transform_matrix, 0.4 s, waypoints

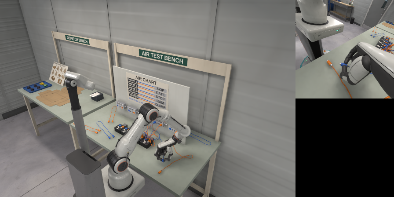R 426 -82 896, -33 -15 -93, -41 91 0, 0, tips 25 53 154, 26 81 155, 9 64 88, -14 61 79, -31 60 72. Base. Camera -537 -763 2063, 67 57 -46, 64 -77 -2
matrix: -0.849 -0.410 -0.334 0.426 -0.380 0.912 -0.153 -0.082 0.368 -0.003 -0.930 0.896; gripper: 0.000; thumb: 0.025 0.053 0.154; index: 0.026 0.081 0.155; middle: 0.009 0.064 0.088; ring: -0.014 0.061 0.079; little: -0.031 0.060 0.072
base: 0.000 0.000 0.000

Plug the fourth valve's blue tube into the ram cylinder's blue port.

matrix: -0.846 -0.410 -0.340 0.426 -0.380 0.912 -0.154 -0.082 0.373 -0.001 -0.928 0.898; thumb: 0.025 0.060 0.150; index: 0.027 0.074 0.152; middle: 0.009 0.065 0.088; ring: -0.015 0.062 0.079; little: -0.031 0.060 0.071
